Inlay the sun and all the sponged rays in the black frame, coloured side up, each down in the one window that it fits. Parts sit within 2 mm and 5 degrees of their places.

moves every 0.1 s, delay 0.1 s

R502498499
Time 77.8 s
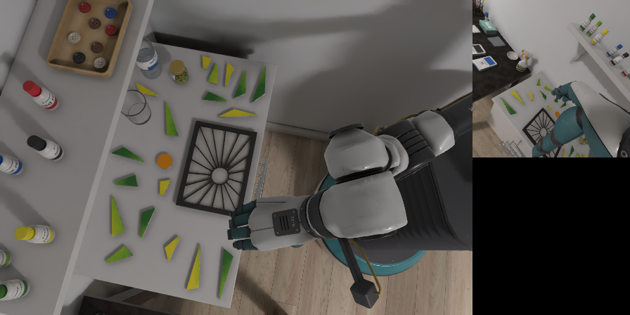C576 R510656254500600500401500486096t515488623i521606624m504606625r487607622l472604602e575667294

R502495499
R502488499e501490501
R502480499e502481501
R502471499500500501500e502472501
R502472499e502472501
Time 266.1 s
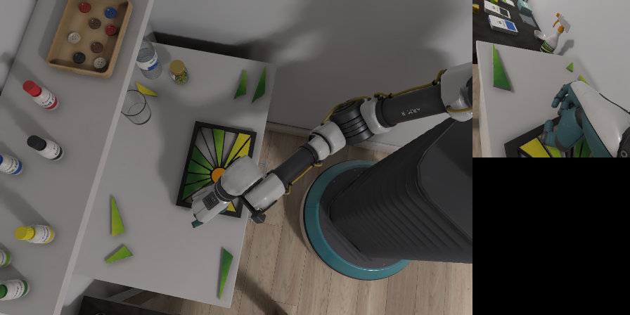C576 R479750266497600495409495458014t517526607i518567608m507543575r490541566l478539559e573714314

R518502440502536501500
R518505442502535500500
R516508447502532500500
R512509463502522501500
R507508481501511501500
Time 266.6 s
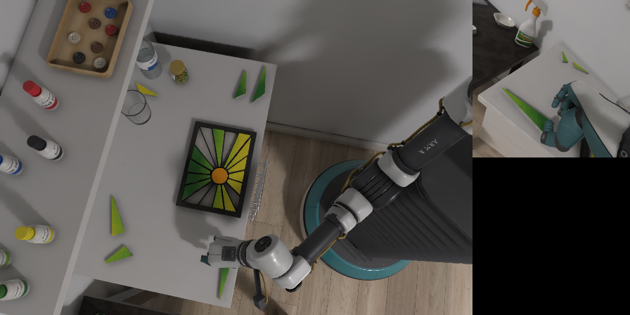C576 R487753238495600500401495514014t517526607i518567608m507543575r490541566l478539559e580708280

R503505495
hold
hold
hold
hold
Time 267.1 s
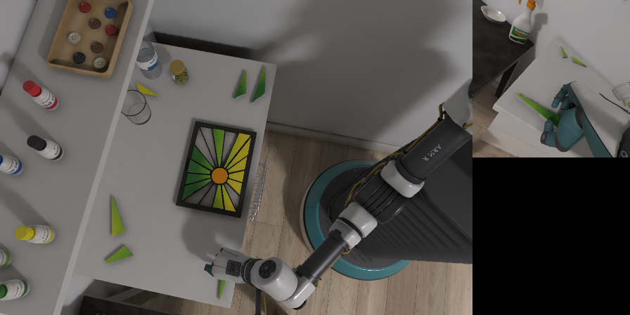C576 R488755235495600501402495520014t517526607i518567608m507543575r490541566l478539559e580707278

R500499500
R498501501
R498503501
R500505501
R502505500
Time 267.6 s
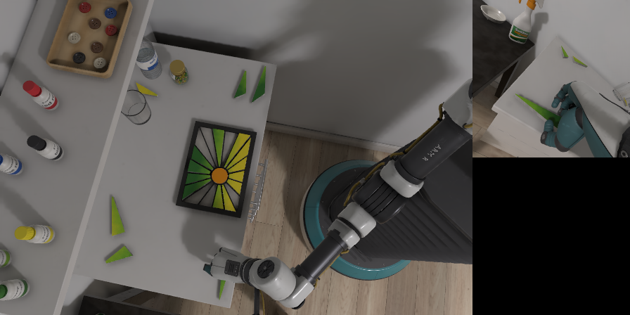C576 R487756236495600501402495519014t517526607i518567608m507543575r490541566l478539559e579707278

R502504500
R502502500
R501500500
hold
R501499500
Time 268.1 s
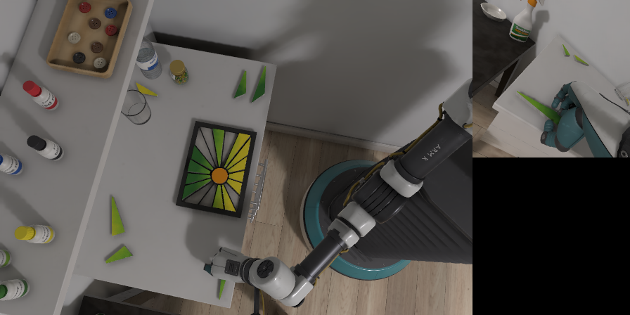C576 R487758236495600501402495520014t517526607i518567608m507543575r490541566l478539559e579707278

hold
Rt500505500i500495500
hold
Rt501505500
Ri501495500
Rt501500500
Rt500499499i500498499m500500499
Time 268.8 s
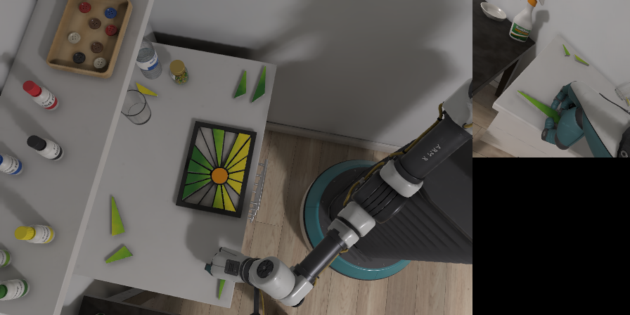C576 R487758236495600501402495520007t518531607i518562608m507543575r490541566l478539559e579707278

Rt500502498i500497498m500500497r500500498l501500498
Rt500505497i501496497r500500497
Rm500500497l501501497
Rt500506497i501493497m500500497r500500497
Rm500500497r500500497l501500498
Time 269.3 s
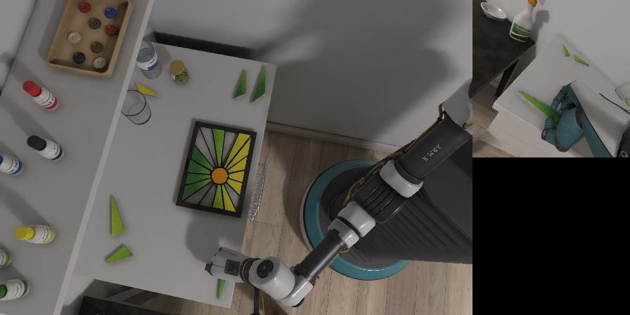C576 R487759236495600501402495519006t518531606i518562608m507543571r490541563l479540557e579707278

Rm500500497l500500498
Rm500500497r500500497l500500498
R501496500
R501487501m500500497r500501497l500501498
R501478505
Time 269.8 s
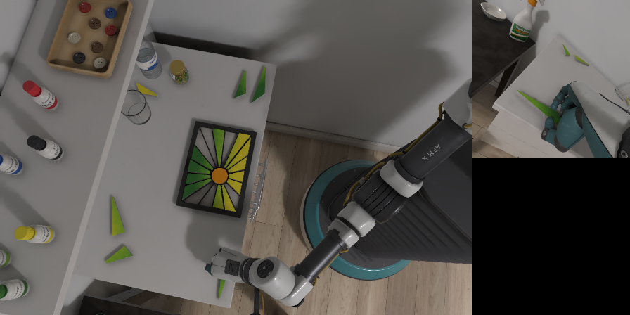C576 R487758236495600501402495519006t518531607i518562608m507543567r490541559l479540554e579707278

R499474520501497500500
R496477539502494500500m500501498r500501498l500501498
R493486556502491500500
R492494565501490500500
R492498569501489499500
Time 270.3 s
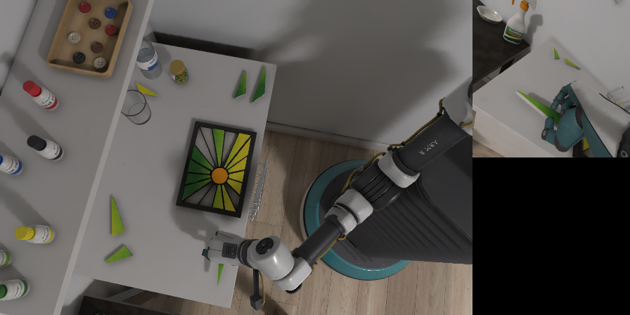C576 R484749256495600502401494509007t518531607i518562608m507544564r490542556l478542551e579714295

R492497568501489499500
R492497568502489500500
R492497569502489500500
R492498568502490500500
R492498568502490500500
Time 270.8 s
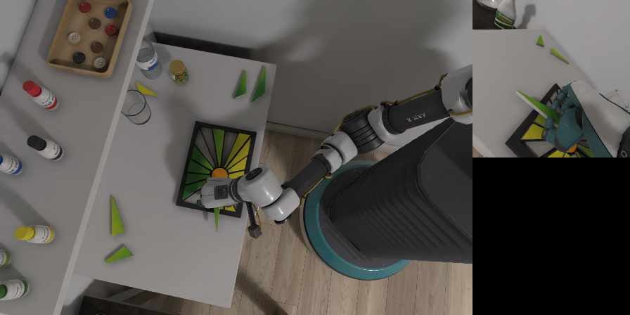C576 R480749291495600504401495490007t518531607i518562608m507544564r490542556l478542551e575713334

R492498568501489500500
R492498567501489500500
R492500564501490500500
R493502555501492500500
R495502535501494500500
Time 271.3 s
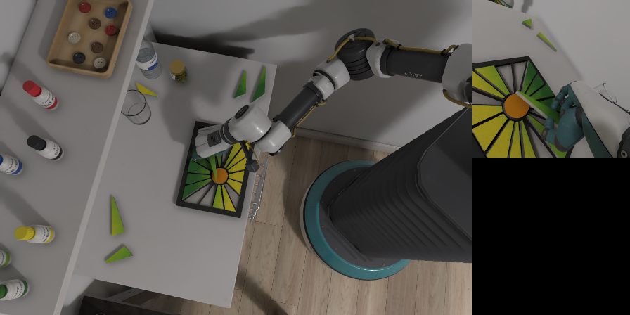C576 R476750321494600505404496473007t518531607i518562608m507544564r490542556l478542551e570688370

R498501517
hold
hold
hold
R500502499500500499500
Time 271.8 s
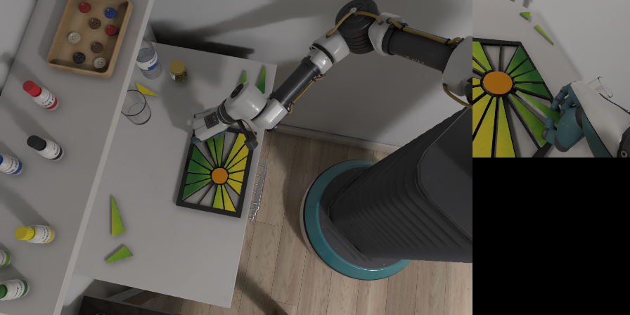C576 R475750328494600505405496470007t518531607i518562608m507544564r490542556l478542551e569683373

R500506499
R501507499
R501505499
R501502497
R502500495
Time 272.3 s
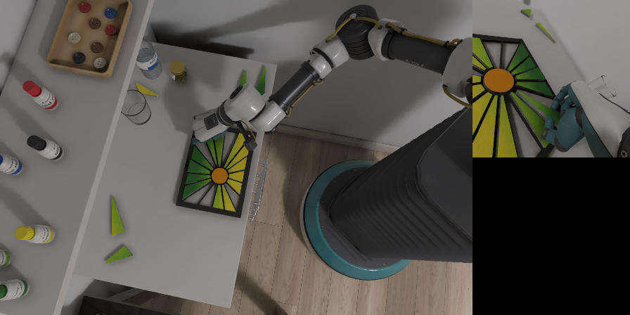C576 R475753328495600505405497470007t518531607i518562608m507544564r490542556l478542551e570687371

R502499495
R502500496
R501500498499500499500
R500500499498500499500
R500499500498500499500
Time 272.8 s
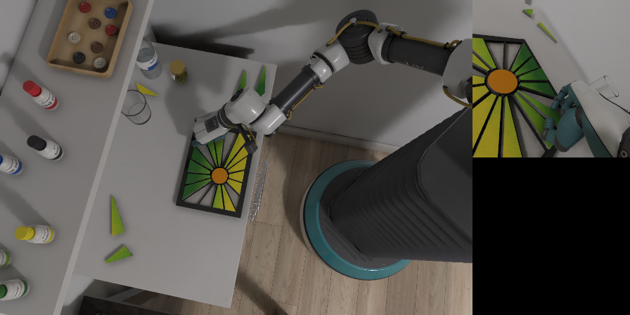C576 R475754326496600504405497470007t518531606i518562608m507544564r490542556l478542551e570689370

R501499500498500500500t500504498i501494497m500501499r500501500
R501499500t500501499i500498499m500500499
Rt500499500i500501500m500499500r500499500
Rt500496501i500503500m500499501r500499500
Ri500504500
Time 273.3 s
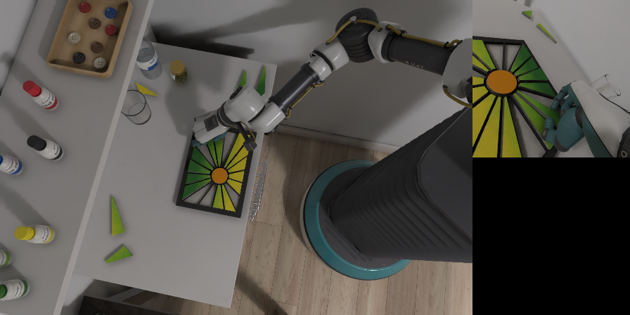C576 R475755326496600502405497470008t518530606i518563608m507544563r490542556l478542551e570688370

hold
Rt500498500
Rt500498499
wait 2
Rt500501500m500500504r500500503l500499503
Rm500500506r500499503
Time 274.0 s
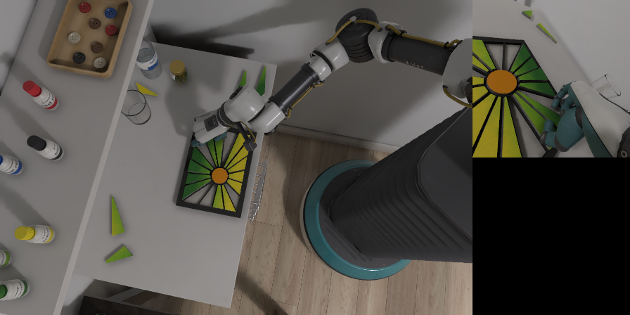C576 R475755326496600502405497470014t518526606i518566608m507544564r490542556l478542551e570688370

Rm500500506r500499507l501498506
Rm500500506l500499503
R500496499m500500505l500500503
R500491498500500499500r500500502l500500502
R494487492501500497500r500500502
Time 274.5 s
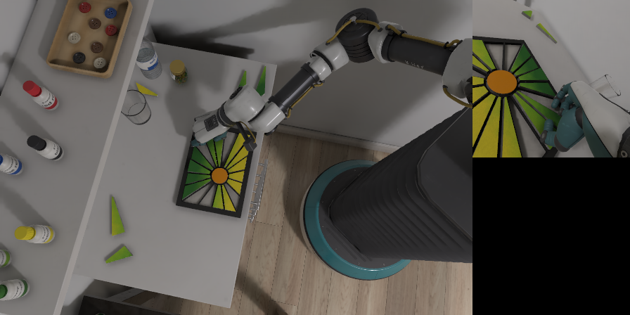C576 R475754326496600502405497470012t518527606i518566608m507544573r490540563l478540557e569687371

R484488482501500494500r500500502
R475491473501500491500l501500501
R473498468502500489500r500500501
R473503467502500489500
R481505474502500492500l500499501
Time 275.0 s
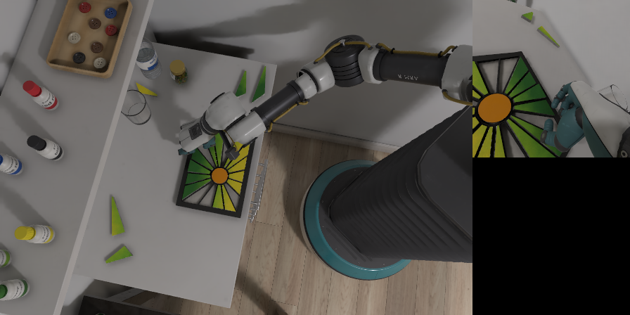C576 R466751316510599504405510470012t518527606i518566608m507544574r490540566l479540559e559697346

R490503486
R498501496
hold
hold
R501498500500500500500
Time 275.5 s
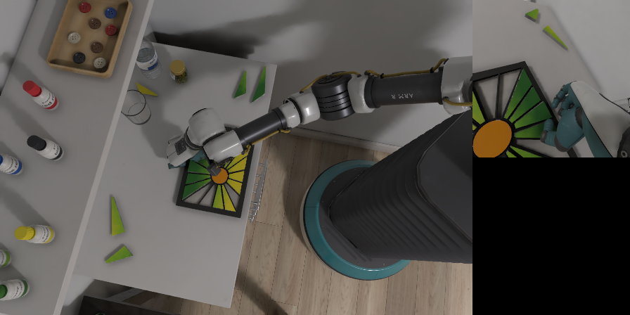C576 R462753311515599505406516470012t518527606i518566608m507544574r490540566l479539560e555698337

hold
R501499500
R502500500
R504500500
R506499499
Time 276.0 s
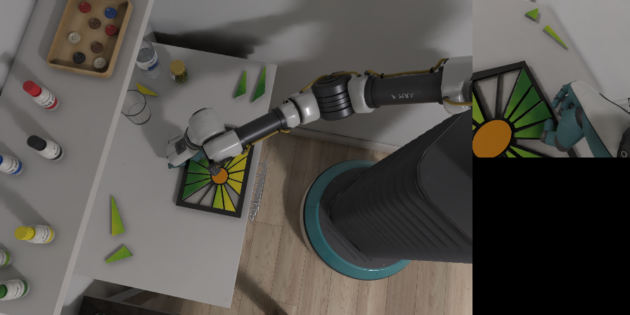C576 R462754311515599505406516470012t518527606i518566608m507544574r490540566l479539560e555698337

R507498498
R507497498
R506498498
R506498499
R506498498
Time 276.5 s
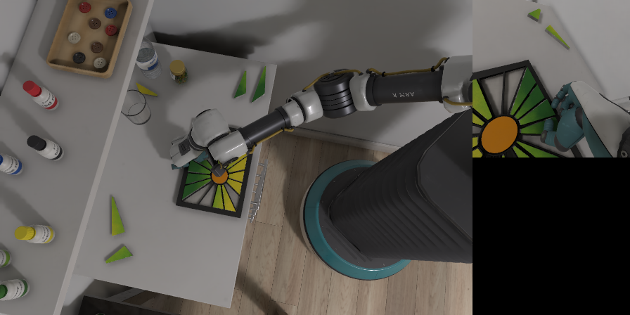C576 R464754310515599505406516470012t518527606i518566608m507544574r490540566l479539560e557699339

R507498498
R505495499
R503491499
R501488500
R502487500
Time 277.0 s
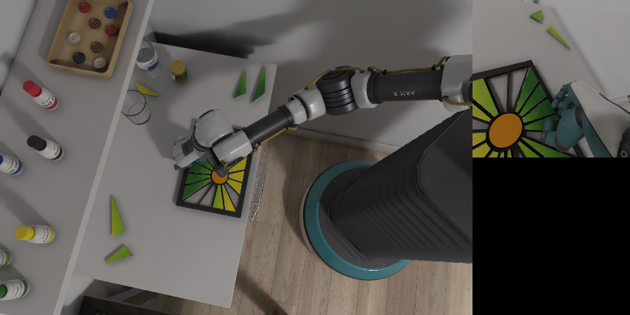C576 R466752310515599505406516470012t518527606i518566608m507544574r490540566l479539560e558699341

R502489500
hold
hold
hold
R506498506500491501500t499497500i499503500
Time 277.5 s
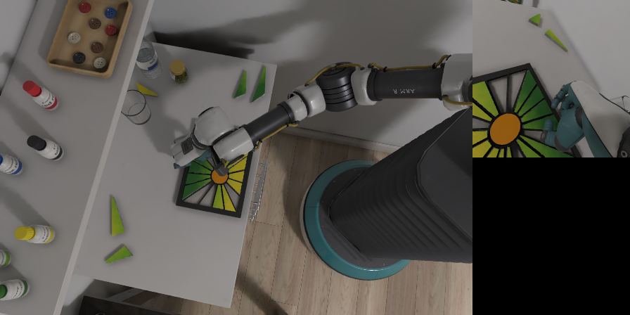C576 R466749310515599505406516470012t518527606i518566608m507544574r490540566l479539560e558698343

R513499514499481501500
R521499525499470502500
R526498531498463502500t500499500
R529498533497460502500
R528498532497460502500
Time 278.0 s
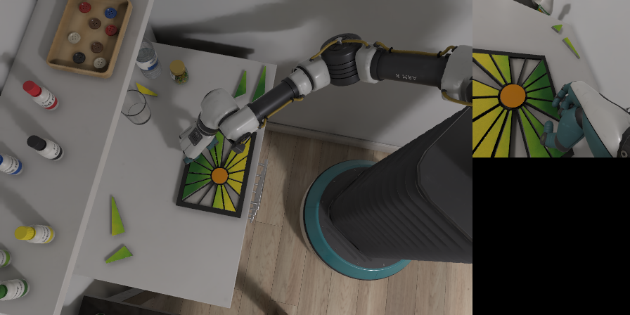C576 R474749320509599509427513433017t517525606i517569608m507544574r490540566l479539560e560684365

R526498530497462502500
R524497529497463501500
R525497529497463500500
R527497531496461500500
R528497534496458500500
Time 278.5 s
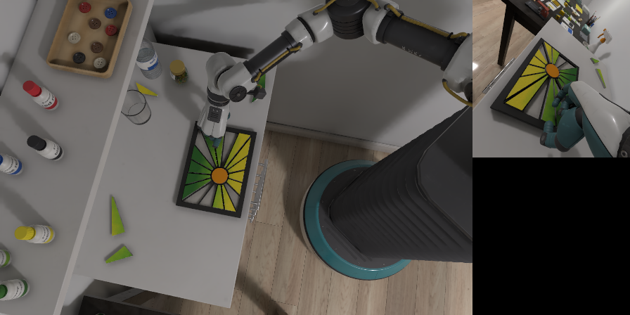C576 R486750335501600508482508402017t517524606i517569608m507544574r490540566l479539560e558666374

R530498536496456499500
R531498536496455498500
R532499537497454497500
R532498537497454497500
R532499536498454497500
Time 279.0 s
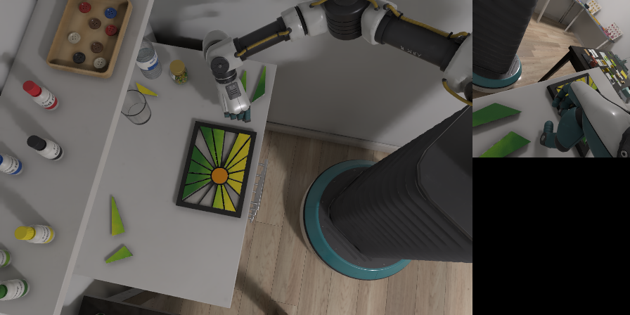C576 R500750353499600501555501417017t517524606i517569608m507544574r490540566l479539560e557669371

R531500536498454497500
R530505534499457496500
R527509530500462496500
R519509520500474497500
R511508510501486498500
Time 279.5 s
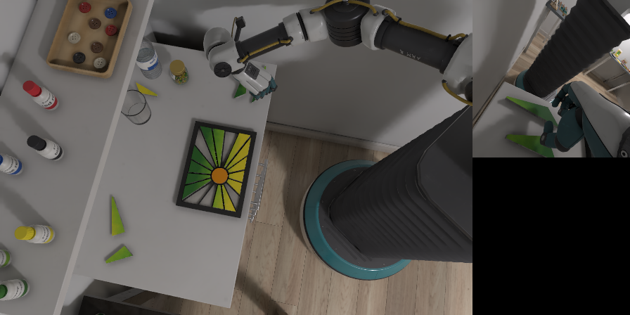C576 R514753370504600498597495476017t517524606i517569608m507544574r490540566l479539560e559674371

R505504502
hold
R502498499500500500500
hold
hold
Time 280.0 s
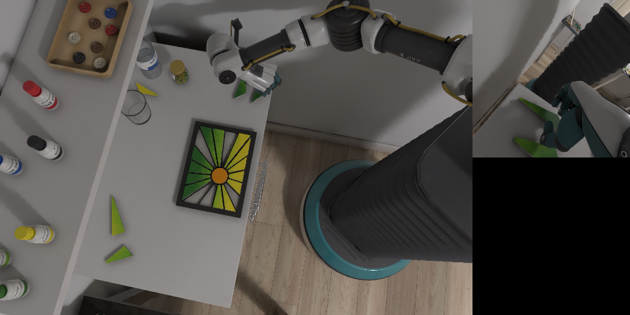C576 R515755371505600499598495480017t517524606i517569608m507544574r490540566l479539560e560676371

R502501499
R502505499
R502506498
R501505498
R501502499
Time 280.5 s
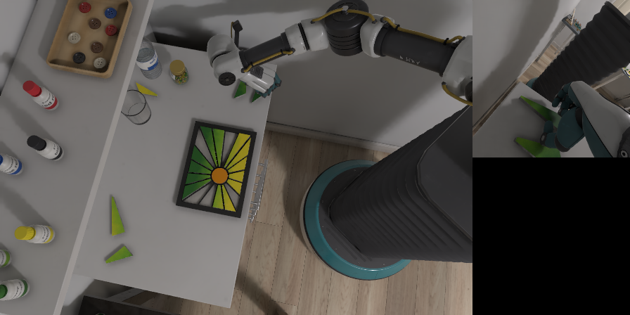C576 R515758371505600499598494480017t517525606i517569608m507544574r490540566l479539560e560679368

R502501499
hold
hold
hold
Rt501505500i501495500
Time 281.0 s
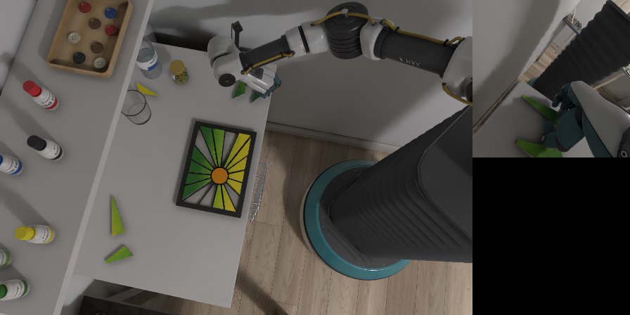C576 R515759371505600499598495480017t517524606i517569608m507544574r490540566l479539560e560680368

hold
Ri501495500
Rt500502500i500495500
hold
Rt499498500i500499499
Rt500501499i501497498m500500499r500500499l500500499
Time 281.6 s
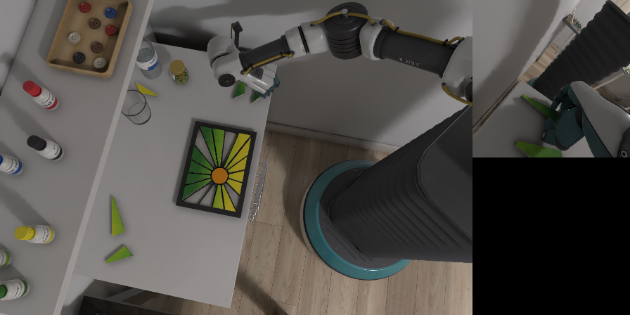C576 R515758371505600499598495480009t517528607i518563609m507544574r490540566l479539560e560680368

Rt500504498i501495497m500500497r500500497l501500497
Rt501505498
Rt501506498i501493498m500500497r500500497l501501497
Ri501493497m500500497r500500497l501501497
Rm500500497
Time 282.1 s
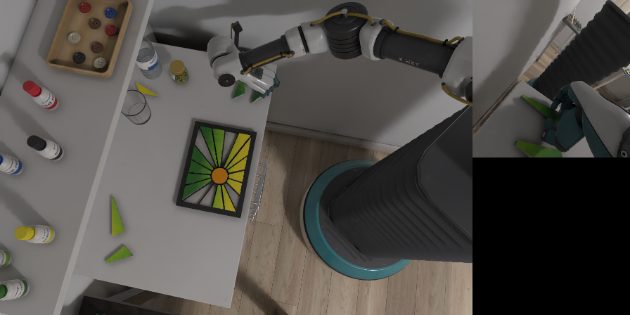C576 R515758371505600499598495480009t518529607i518563608m507544571r490540562l479539556e560680368

Rm500500497r500500497l500500498
Rm500500497r500500497l500500498
R501492499
R500482499500501500500m500500497r499501497l500501498
R494475494500508501500
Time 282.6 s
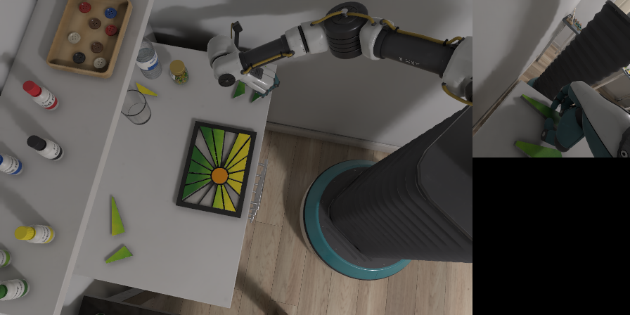C576 R515757371505600499598495480009t518529607i518563608m507544566r491540558l479540553e560677370

R483474487500519501500
R473481479499531501500m500501498r500501499l500501499
R466490473499540500500
R464496469499544501500
R465498468499545501500t499506497r500502499
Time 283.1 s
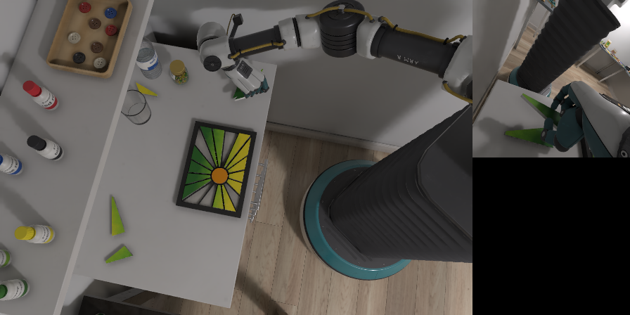C576 R502749363503600496579495438009t518529607i518563608m507545563r490542556l478541551e552676361

R467498469499545502500
R470498468500546502500
R472497469500545502500
R474497468500545503500
R476497468500544503500
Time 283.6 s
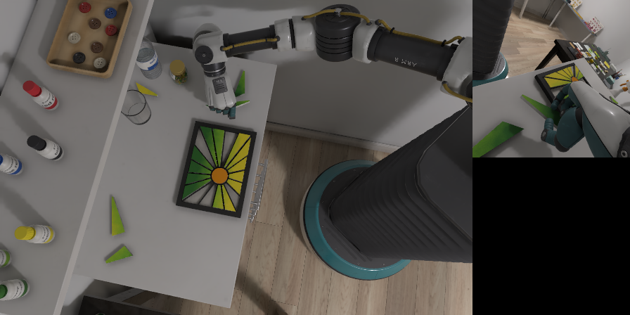C576 R485749348498600496513496401009t518529607i518563608m507545563r490543556l478542551e555672368

R480498469500541502500
R483499470500537502500
R487499474500531502500
R491499477500526502500
R492499480501524501500
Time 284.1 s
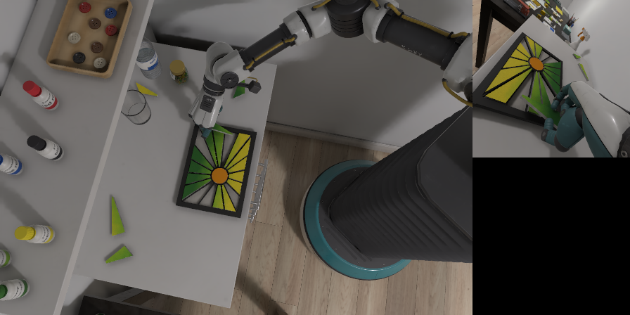C576 R475749334494600499448496415009t518529607i518563608m507545563r490543556l478542551e559667375

R493500480501523501500
R493500479500523501500
R493501479500524501500
R493502480501523502500
R496502486501517502500
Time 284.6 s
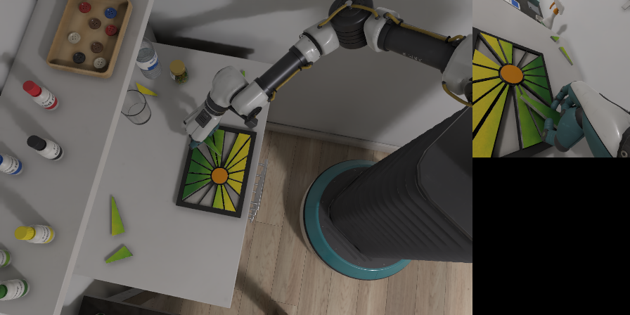C576 R471750325494600502421496439009t518529607i518563608m507545563r490543556l478542551e564683370

R498501491501509501500
hold
hold
R501499500
hold
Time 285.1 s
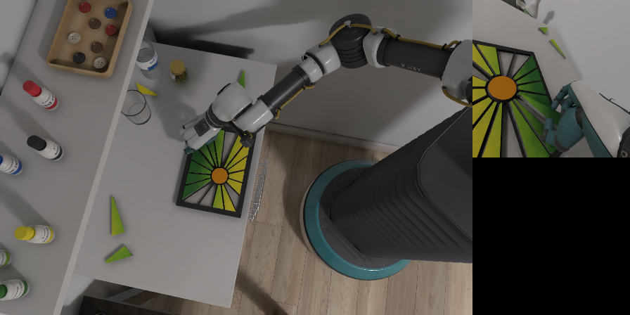C576 R470751322493600504414496448009t518529607i518563608m507545563r490543556l478542551e565688367

hold
R501502499
R501505499500499500500
R501506499
R501504499
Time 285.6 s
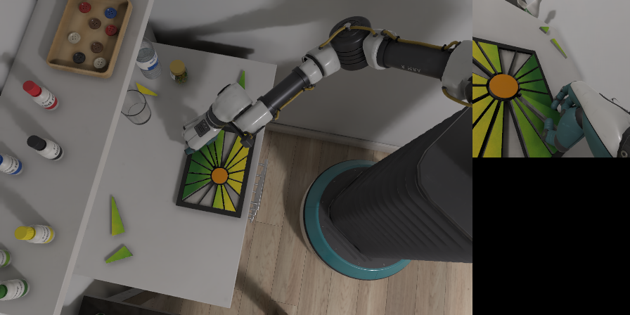C576 R470753322493600504415496448009t518529607i518563608m507545563r490543556l478542551e566690365

R502502498
R503501497
R503500496
hold
R501499498499500499500
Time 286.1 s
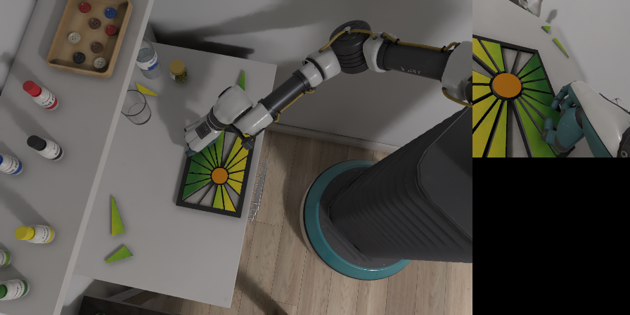C576 R470754321493600504415496448009t518529607i518563608m507545563r490543556l478542551e566691364

R501499499498500499500
R501499500498500499500
R501499500t500505497i501495498
Rt500502499i500498499
Rt500499500i500501500
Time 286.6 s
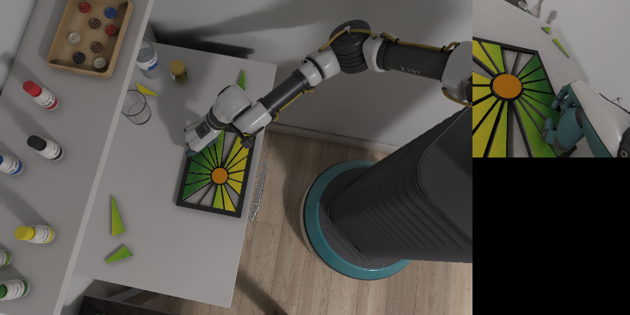C576 R470754321494600502415496448009t518529607i518563608m507545563r490543556l478542551e566691364

Rt500496501i500503500
Rt500495502i500504500
Rt500496501
Rt500497500
hold
Rt500498500
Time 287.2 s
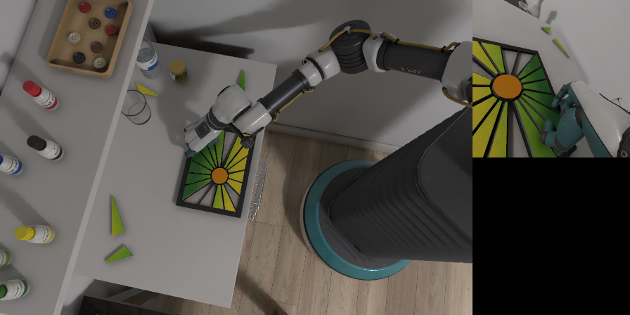C576 R470754321494600502415496448016t517524607i518567608m507545563r490543556l478542551e566691364

Rt499498500
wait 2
R501493499499501500500t500499500
R500487498499503500500t500498500i499503500m500499503r500499502l500499501
R499484492499511499500t500500499m500499506r500496503l501497503
R499486484498521499500t500501500r500499505l500498505
R498489477497531499500i500500499m500500506r500499504
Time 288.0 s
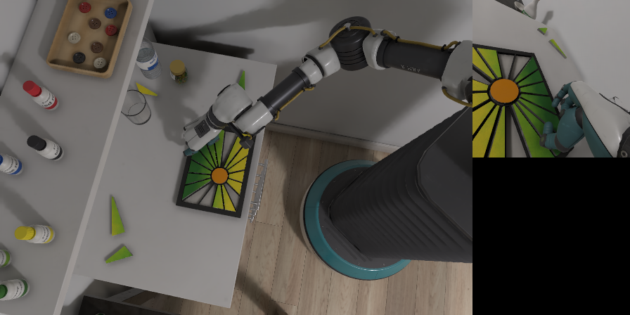C576 R470751320496600501410496456019t517523606i517570608m507544567r490541558l479539553e566692364

R498493474497536500500m499500506r500501505l500500502
R497495473497538500500r500499505l501500502
R497496474496538501500
R498496478497532501500m500500501r500500502
R499497484498524501500r500500501l500500502
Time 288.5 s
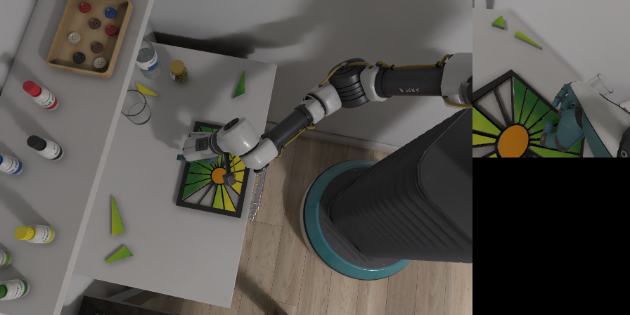C576 R468748307495600497401495516017t517524607i517569607m506544574r490540565l479539557e567707340

R500498491499513500500
Rl500500502
hold
hold
hold
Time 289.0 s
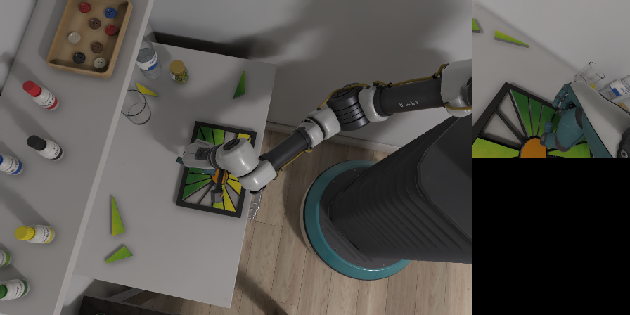C576 R468748304494600496405496532017t517524607i517569607m506543574r490540566l479539559e567709334

B502499501
B508497502
B516494504
B524490507
B532487509
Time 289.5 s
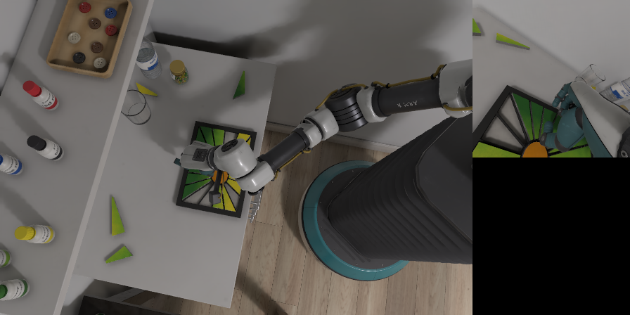C576 R462747300494600496405495531017t517524607i517569607m506543574r490540566l479539559e560708330

B538485511
B543483512
B546482513
B547482514
B546482514
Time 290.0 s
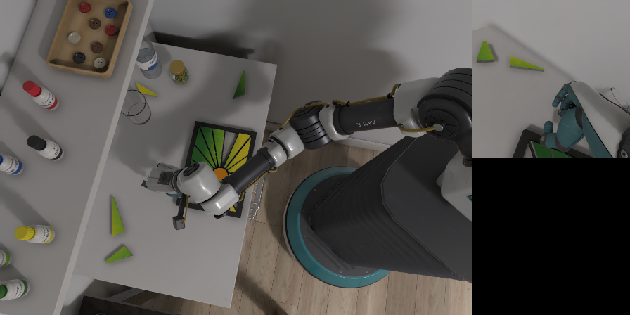C576 R440748284494600496404496527017t517524607i517569607m506543574r490540566l479539559e535708318

B544483513
B540484511
B535486510
B528489508
B521492506
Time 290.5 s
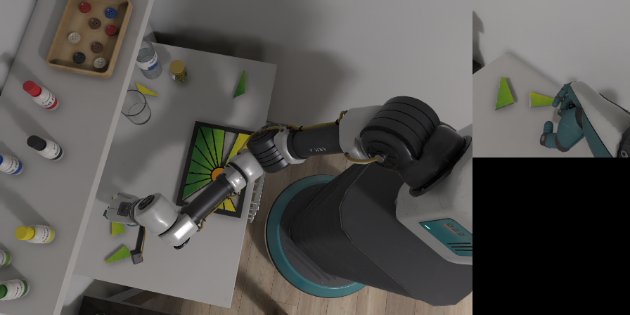C576 R418748266495600496403496523017t517524607i517569607m506543574r490540566l479539559e513709305

B513495504
hold
hold
hold
hold
